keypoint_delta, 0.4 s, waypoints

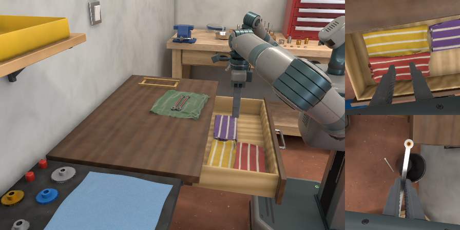R 329 453 1549, -35 94 1, -89 -33 33, 9. L 236 451 933, 3 100 -3, 22 2 98, 30. Base. Camera 1333, 0 45 89, 100 -1 0

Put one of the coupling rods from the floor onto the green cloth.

R398493394513502496520509493 L500500500500500500500500500 B500500500
